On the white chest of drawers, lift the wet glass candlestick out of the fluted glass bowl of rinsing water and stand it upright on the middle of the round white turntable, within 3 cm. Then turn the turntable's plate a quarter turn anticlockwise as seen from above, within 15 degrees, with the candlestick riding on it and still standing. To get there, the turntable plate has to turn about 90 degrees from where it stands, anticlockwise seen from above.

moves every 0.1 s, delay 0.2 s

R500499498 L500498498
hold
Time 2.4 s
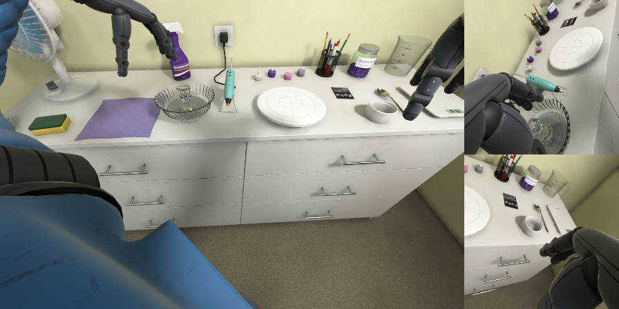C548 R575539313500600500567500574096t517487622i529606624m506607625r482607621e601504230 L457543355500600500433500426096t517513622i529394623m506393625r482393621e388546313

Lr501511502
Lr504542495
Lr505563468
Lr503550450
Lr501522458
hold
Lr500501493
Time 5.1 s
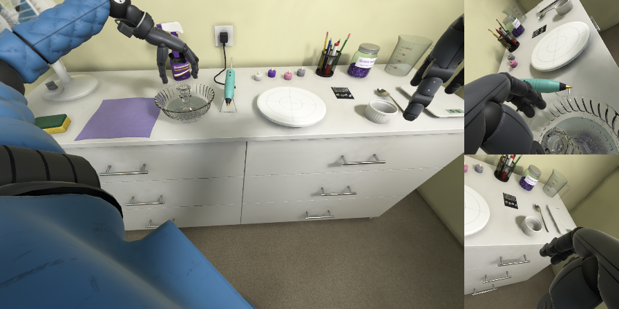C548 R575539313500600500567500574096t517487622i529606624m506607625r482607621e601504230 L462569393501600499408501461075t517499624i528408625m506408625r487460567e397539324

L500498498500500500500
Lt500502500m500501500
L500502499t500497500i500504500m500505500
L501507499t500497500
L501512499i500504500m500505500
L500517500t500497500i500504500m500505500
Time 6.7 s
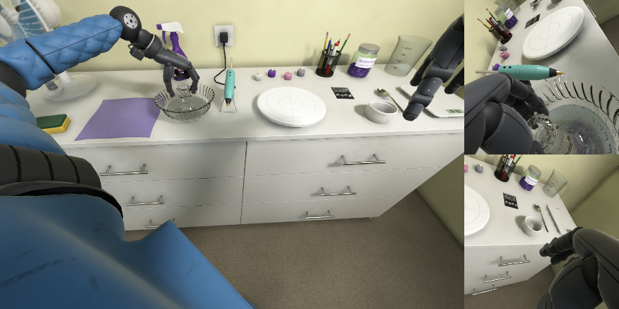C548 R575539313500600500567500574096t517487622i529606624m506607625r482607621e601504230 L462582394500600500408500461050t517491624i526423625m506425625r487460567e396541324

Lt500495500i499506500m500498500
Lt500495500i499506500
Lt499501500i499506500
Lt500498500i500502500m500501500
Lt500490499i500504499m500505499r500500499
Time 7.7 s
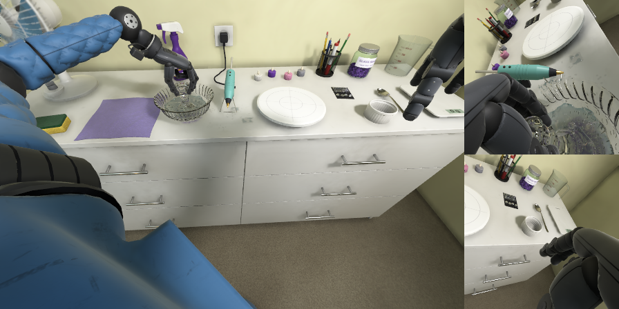C548 R575539313500600500567500574096t517487622i529606624m506607625r482607621e601504230 L462583394500600500408500461025t517476623i525438624m506430624r487460564e396541324

Lr500500497
Lr500500497
hold
L500493498r500499498
L500487498
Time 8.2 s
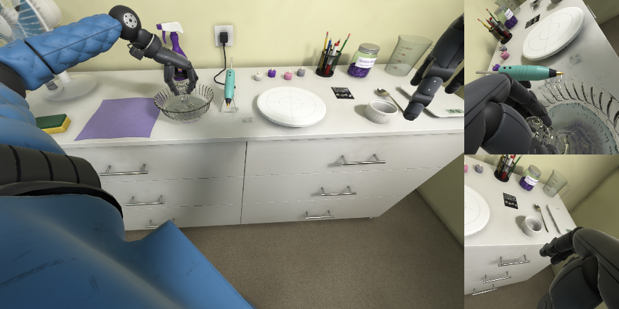C548 R575539313500600500567500574096t517487622i529606624m506607625r482607621e601504230 L462582394500600500408500461025t517476623i525438624m506431624r487459560e396541323

L501477499
L501467499t502481495i499510497m500512496r500499499
L500460498t502478494i499511496m500513495
L500457498t502475492i499512495m500515494r500499499
L500458498
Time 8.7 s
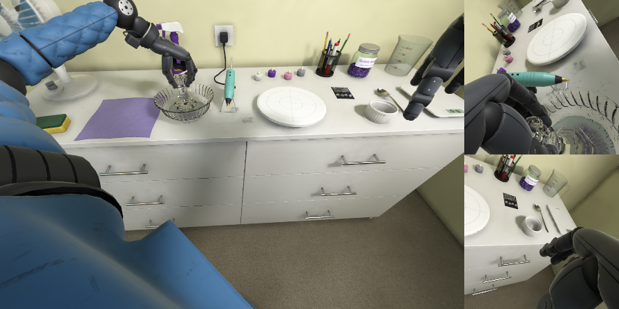C548 R575539313500600500567500574096t517487622i529606624m506607625r482607621e601504229 L462574394500600500408500461025t517476623i525439624m506431624r487458557e397539324

L501461498t503475492
L500470498i499512496
L500479498
L500488499
L500494499
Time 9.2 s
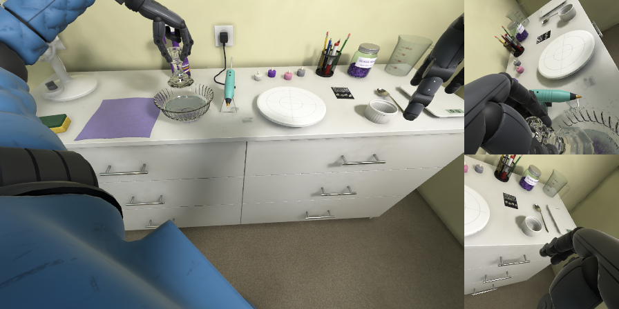C548 R575539313500600500567500574096t517487622i529606624m506607625r482607621e601504230 L462554394500600500408500461024t517476623i525439624m506431624r486457557e400534327

hold
hold
hold
hold
hold
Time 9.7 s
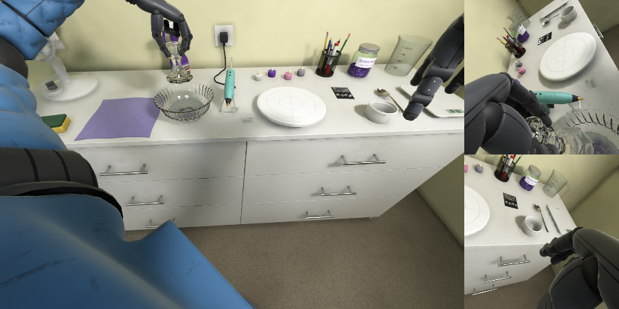C548 R574539313500600500567500574096t517487622i529606624m506607625r482607621e601504230 L462552394500600500408500461024t517476623i525439624m506431624r486457557e401533327

hold
hold
hold
hold
hold
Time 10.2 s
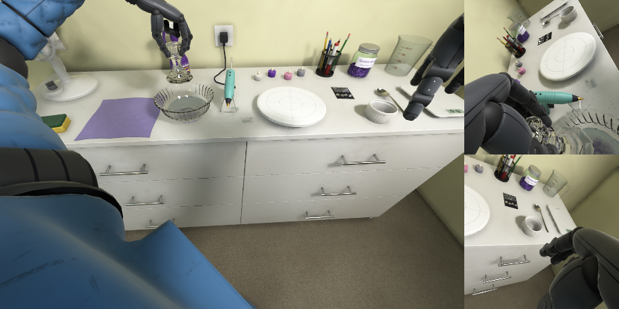C548 R574539313500600500567500574096t517487622i529606624m506607625r482607621e601504230 L462552394500600500408500461024t517476623i525439624m506431624r486457557e401533327

hold
hold
hold
hold
hold
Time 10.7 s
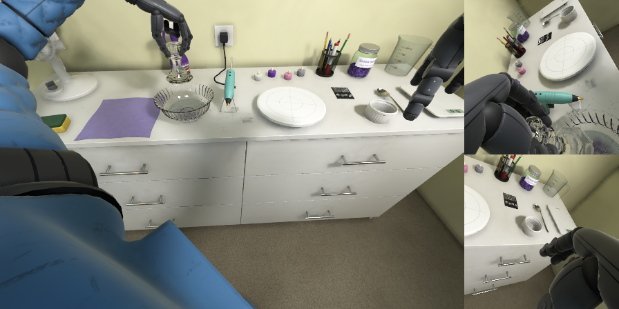C548 R575539313500600500567500574096t517487622i529606624m506607625r482607621e601504230 L462552394500600500408500461024t517476623i525439624m506431624r486457557e401533327

hold
hold
hold
hold
hold
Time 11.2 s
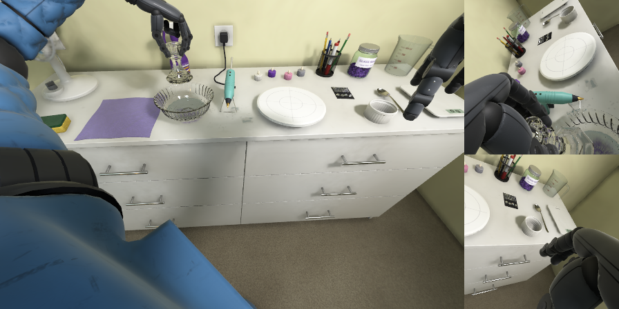C548 R575539313500600500567500574096t517487622i529606624m506607625r482607621e601504230 L462552394500600500408500461024t517476623i525439624m506431624r486457557e401533327

hold
hold
hold
hold
L499497498
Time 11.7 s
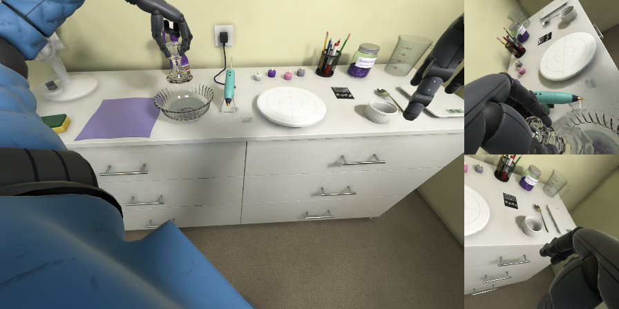C548 R575539313500600500567500574096t517487622i529606624m506607625r482607621e601504230 L462552394500600500408500461024t517476623i525439624m506431624r486457557e401533327

L498496498
L497496498500499500500
L496497498
L495497498501499500500
L495496499501498500500
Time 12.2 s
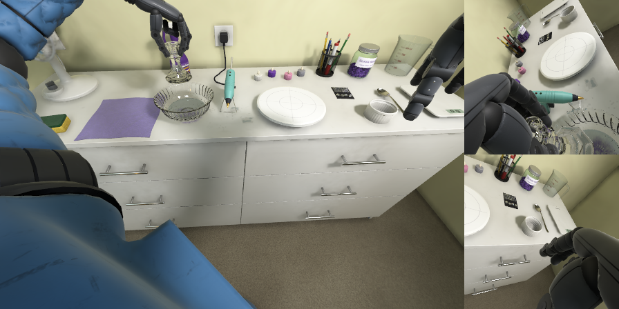C548 R575539313500600500567500574096t517487622i529606624m506607625r482607621e601504230 L461551394500600500408500460024t517476623i525439624m506431624r486457557e400533327

L494496499500498500500t502476493m500516493
L493497499500498500500
L493498498500498500500
L493498498500498501500
L493498499500498501500
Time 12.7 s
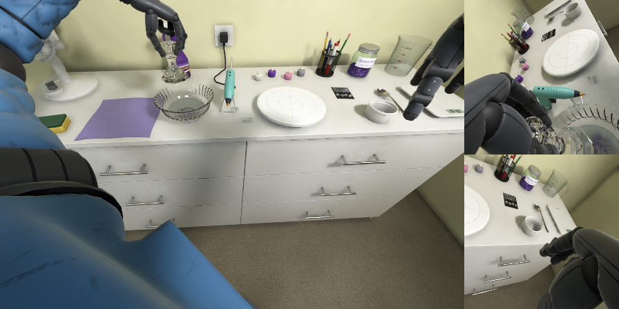C548 R575539313500600500567500574096t517487622i529606624m506607625r482607621e601504230 L458551394500600500409500457024t517476623i525439624m506431624r486457557e399534326

L494498499500498500500
L494498498501498500500
L494499498501498500500
L495500498500498500500
L496500498500498500500
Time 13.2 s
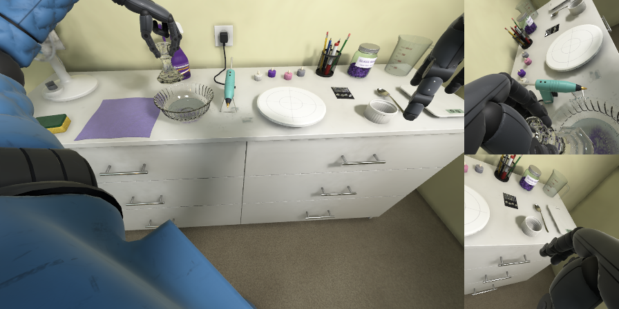C548 R575539313500600500567500574096t517487622i529606624m506607625r482607621e601504230 L454552394500600500411500454024t517476623i525439624m506431624r486457557e398536325

L497500498e500501500
L498500498500499500500e500501500
L500500499e501500501
L501500499e501500501
L503501498e501499501
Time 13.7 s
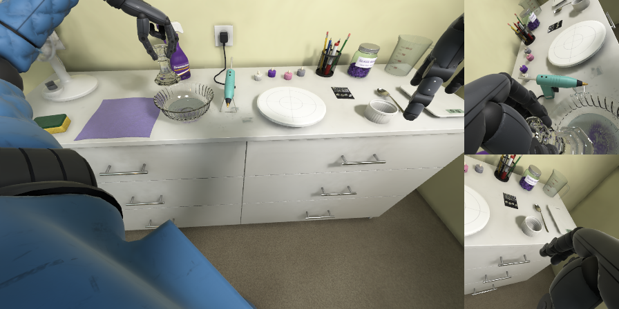C548 R575539313500600500567500574096t517487622i529606624m506607625r482607621e601504230 L452554394500600500413500451024t517476623i525439624m506431624r486457557e397538324

L505501498e501498501
L507499499e502496502
L510498499e504494504
L510498498501501500500e504494504
L509497498e504494503
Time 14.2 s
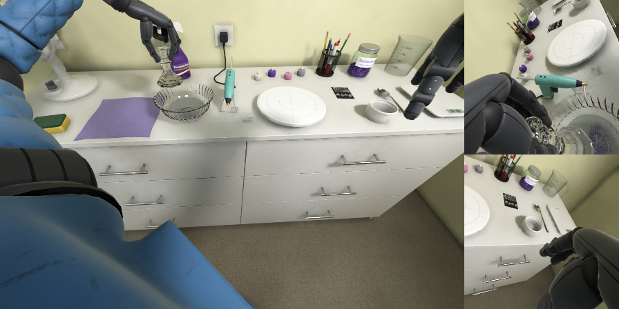C548 R574539313500600500567500574096t517487622i529606624m506607625r482607621e601504229 L454555394500600500413500451024t517476623i525439624m506431624r486457557e397538324

L508496498500501500500e504493504
L508495498500502500500e505492505
L509495499e505492504
L509494499501501500500
L509493498500501500500
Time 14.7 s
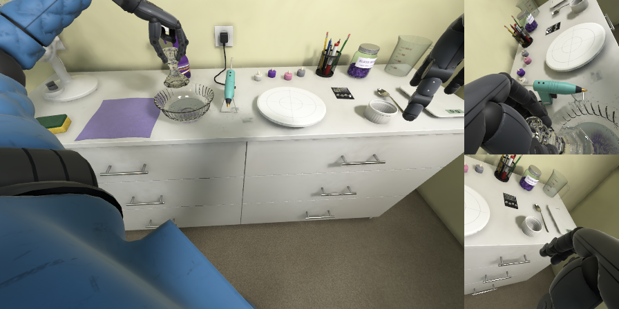C548 R575540313500600500567500574096t517487622i529606624m506607625r482607621e602504230 L459556395500600500412500453024t517476623i525439624m506431624r486457557e398536326

L510493498500502500500
L510493498
L509492498500501500500
L508491498500501500500
L507491498501501500500
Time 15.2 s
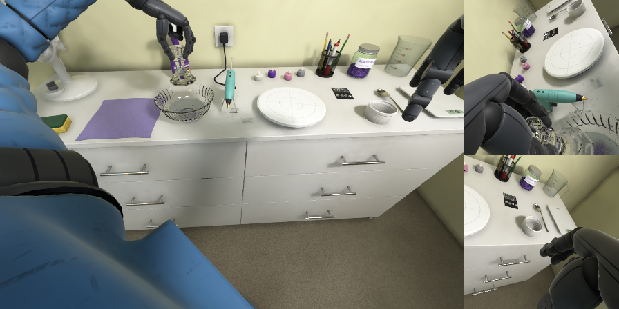C548 R575540313500600500567500574096t517487622i529606624m506607625r482607621e602505230 L465554395500600500411500455024t517476623i525439624m506431624r486457557e401533327

L507492498501501500500
L506492498500501500500
L505492498500501500500
L505493498e505485500
L504493498e502472495
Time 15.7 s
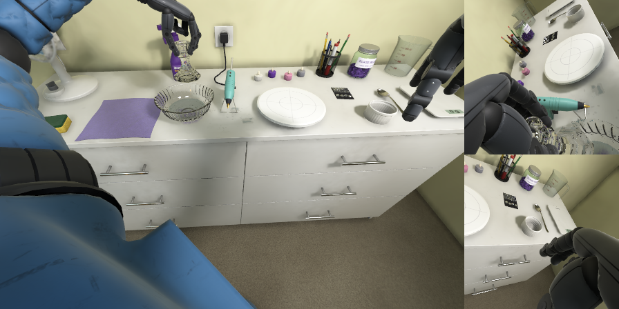C548 R575540313500600500567500574096t517487622i529606624m506607625r482607621e602504230 L469551395500600500410500457024t517476623i525439624m506431624r486457557e403530329

L502492498
L500492498501500500500
L499495498
L500497498
hold
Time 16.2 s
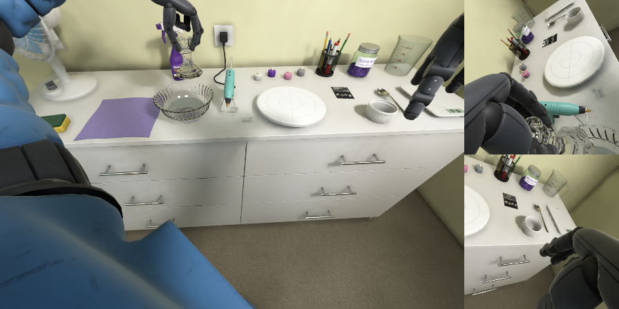C548 R574539313500600500567500574096t517487622i529606624m506607625r482607621e601504230 L470548394500600501409500458024t517476623i525439624m506431624r486457557e403522327

hold
hold
Li499511496m500517492
hold
L499498498
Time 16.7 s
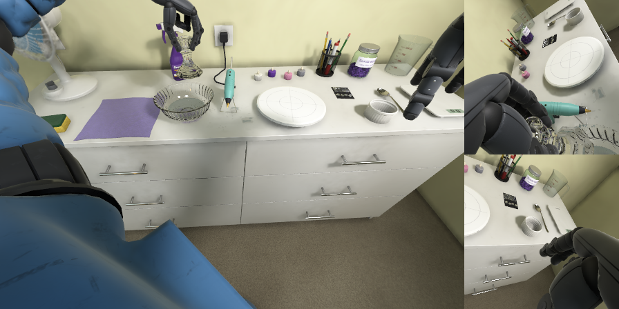C548 R574539313500600500567500574096t517487622i529606624m506607625r482607621e601504230 L470548394500600501409500458024t517476623i525439624m506431624r486457557e403522327

hold
L499497497
hold
hold
hold
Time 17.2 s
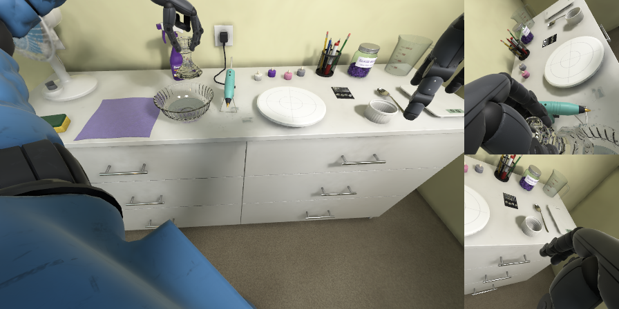C548 R574539313500600500567500574096t517487622i529606624m506607625r482607621e601504229 L470548394500600501409500458024t517476623i525439624m506431624r486457557e403522327

R500500498 L500497498
R500503499e501506503 L500496498e504499502
R501507499e502511504 Le504503502
R501510499e503514505 Le505506503
R501511499e503515505 Le505507503
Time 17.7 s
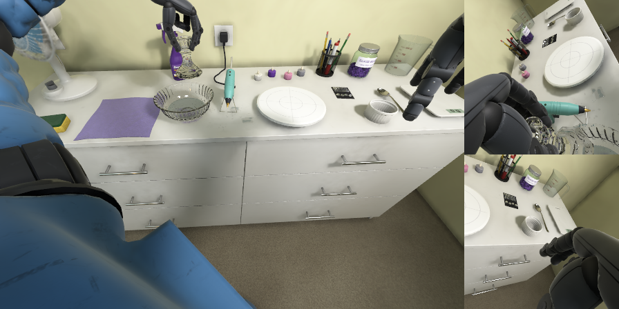C548 R574539313500600500567500574096t517487622i529606624m506607625r482607621e602504230 L470547394500600501409500458024t517476623i525439624m506431624r486457557e403522327

R500514498e504517505 L499495498e506509504
R500516498e505520506 Le506510504
R500517498e505521507 Le507510504
R500518498e506522507 Le508511505
R500519498e506523507 Le508512505
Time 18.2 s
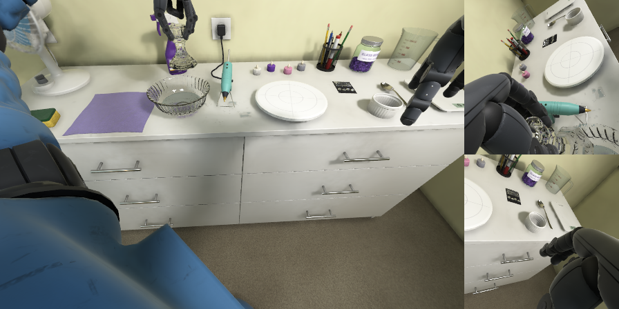C548 R572540311500600500567500574096t517487622i529606624m506607625r482607621e601505229 L467539391500600501409500458024t517476623i525439624m506431624r486457557e402520326

R500518498e506522507 Le508511505
R499518498e505521507 L500497497e508509505
R499516498e505520507 Le508508504
R500514498e505519507 Le509509505
R500512498e504517506 L500498498e509508505
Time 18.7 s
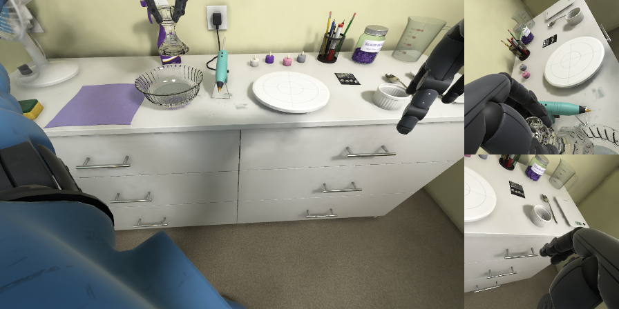C548 R568540306500600500567500574096t517487622i529606624m506607625r482607621e601506228 L463528387500600501409500458024t517476623i525439624m506431624r486457557e402516324

R499510498e503514505 Le507505504
R499506497e502511504 Le506502503
R499503497e502508503 L500498498
R500501498
hold
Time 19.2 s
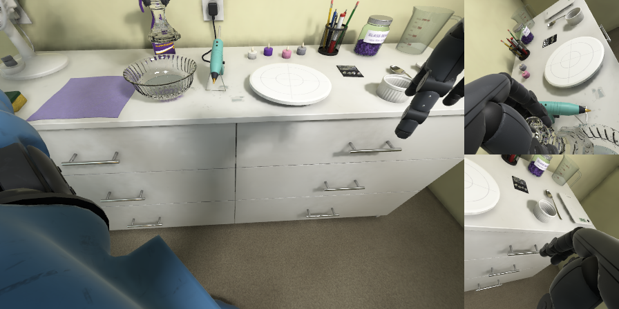C548 R565538303500600500567500574096t517487622i529606624m506607625r482607621e600505226 L460520384500600501409500458024t517476623i525439624m506431624r486457557e401513322

L500497498
hold
hold
L509499499
L520500499500499500500
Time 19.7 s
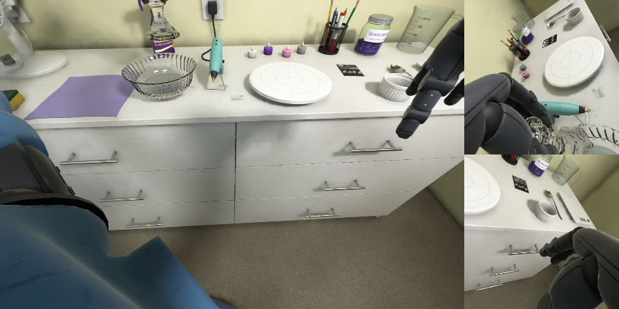C548 R565538302500600500567500574096t517487622i529606624m506607625r482607621e600505226 L460519384500600501409500458024t517476623i525439624m506431624r486457557e401512322

L532502500
L541503500501498500500
L547504501502498500500
L550505501502498500500
L552505501501498500500
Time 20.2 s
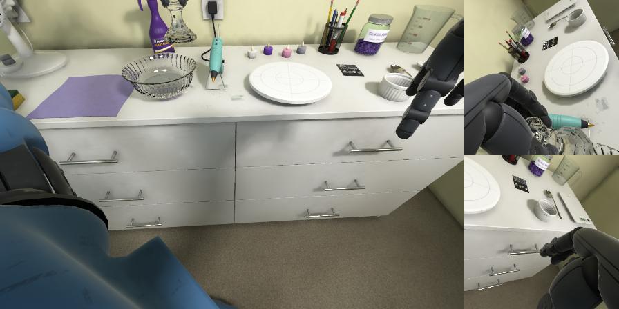C548 R565538302500600500567500574096t517487622i529606624m506607625r482607621e600505226 L473521384499600501410500456024t517476623i525439624m506431624r486457557e406507323

L552506502501497499500
L551507502502497499500
L550508501502498499500
L551508501502498500500
L551509502502497500500
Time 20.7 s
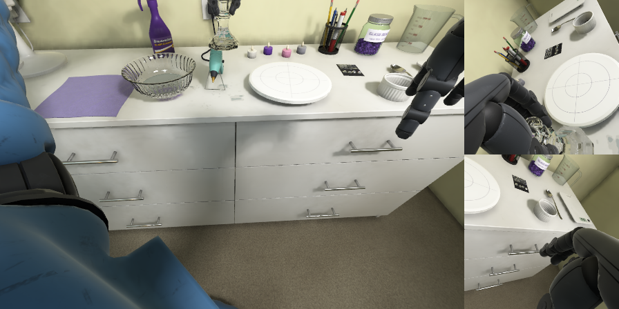C548 R565538302500600500567500574096t517487622i529606624m506607625r482607621e600505226 L501526386499600503412500453024t517476623i525439624m506431624r486457557e422498327

L550511502502497499500
L549512502502497499500
L549513501e546509510
L548514501501498500500e544518511
L540520502501497500500e538522511
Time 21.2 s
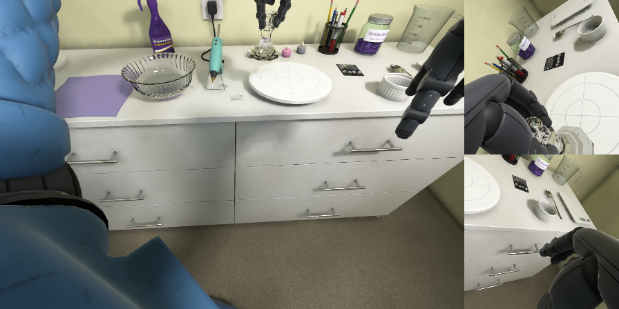C548 R564538302500600500567500574096t517487622i529606624m506607625r482607621e600505226 L529533388499600505414501449024t517476623i525439624m506431624r486457557e444494330

L530524500e528524511
L515523499e513521509
R499498498 L504519499e504514506
L499513498t504476493i499510497m500518491e501509504
L499508498501500500500
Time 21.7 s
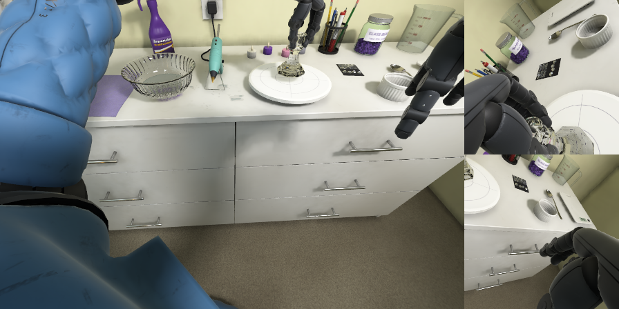C548 R564538302500600500567500574096t517487622i529606623m506607625r482607621e600505226 L548546389498600506416502446024t517476623i525439624m506431624r486457557e459504336

L499503498
hold
hold
L500503498t501487497i500505498m500509496
Lt500499500i500500501m500500501
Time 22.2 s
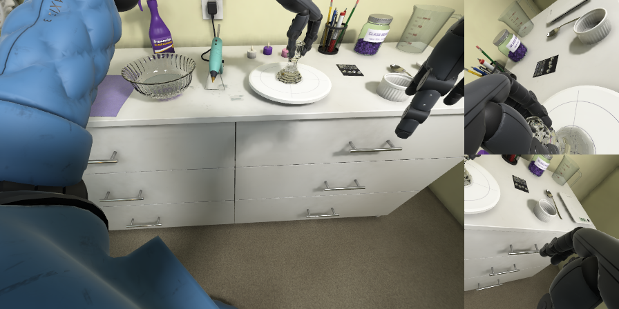C548 R564538302500600500567500574096t517487622i529606624m506607625r482607621e600505227 L548550389499600507416503446024t518476623i525439624m506432624r486457557e458505337

Lt500501500i500499500m500499500
Lt500501500i500498500m500498500
Lt500501500i500498500m500498500
Lt501502500i500497500m500497500
Lt500507500i501487500m500492500r500501504
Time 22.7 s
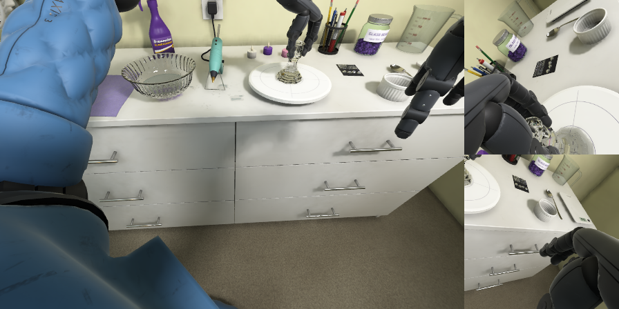C548 R564538302500600500567500574096t517487622i529606624m506607625r482607621e600505227 L548550389499600507416503446028t517478623i525438624m506430624r486457557e459505337

Lt500513500i502483500m500487500r500502506
L499499499t499517499i502477499m500483500r500502507
Lt499515500i502481500m500483500r500501505
Lt499508500i501489500m500490500r500500504
Lm500497500
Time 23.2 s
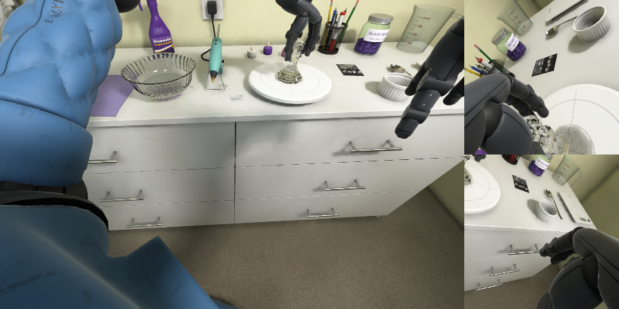C548 R564538302500600500567500574096t517487622i529606624m506607625r482607621e600505227 L548551389499600507416502446057t517491623i527419625m506416624r487459562e458506337

Lm500501500
hold
L500493498
L500485498
L499475498
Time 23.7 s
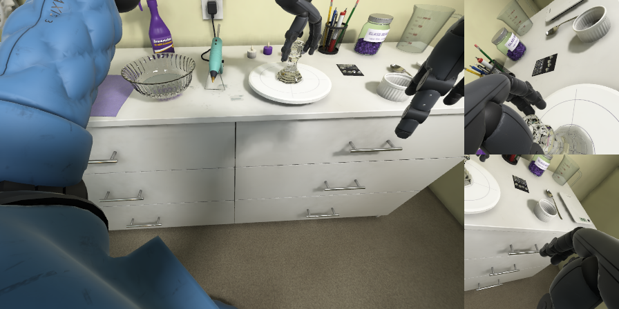C548 R564538302500600500567500574096t517487622i529606624m506607625r482607621e600505227 L548551389499600507416502446075t517499623i528408625m506407625r487459566e458506337

L498466498
L488469495500500501500
L470483490500500503500
L456495487500500504500
L452501486500500505500
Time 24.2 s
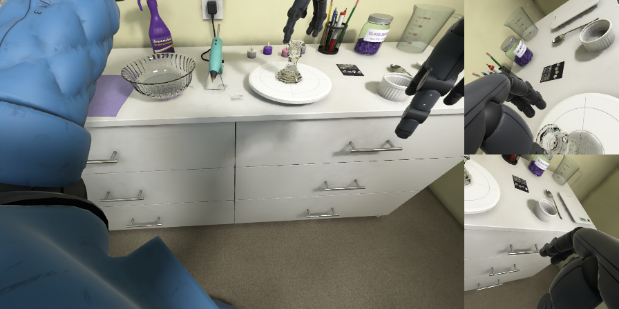C548 R564538302500600500567500574096t517487622i529606623m506607625r482607621e599505227 L546539388498600507416502446075t517499623i528408625m506407625r487459566e458501335

L452504486500500505500
L453507486500500505500
L460517488499500506500
L472530491499500506500
L484540494500500506500
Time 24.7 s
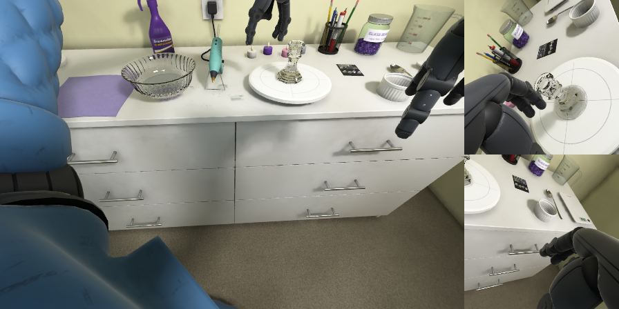C548 R564538302500600500567500574096t517487622i529606624m506607625r482607621e600505227 L520540382490599507416495446075t517499623i528408625m506407625r487459566e434501333

L493541496500500505500
L499535498500500504500
L501525499500500503500
L501516498
L500511498
